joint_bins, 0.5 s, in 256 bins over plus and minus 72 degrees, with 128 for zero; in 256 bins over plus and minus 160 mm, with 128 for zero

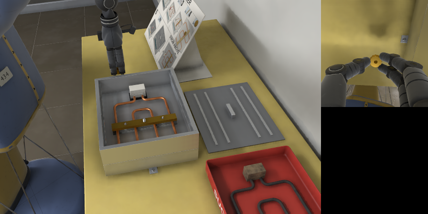R joints 134 9 -107 124 -57 30 -79, 497 120 898, 0 0 -100, 29 -96 0, 18, tips 0 -21 176, 15 21 177, -15 20 178. Torso joints 444. Camera 795 -886 1580, -11 75 -65, 99 10 -5

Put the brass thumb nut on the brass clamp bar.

141 140 125 124 124 144 97 5 128 128 128 128 128 128 128 128 128 128
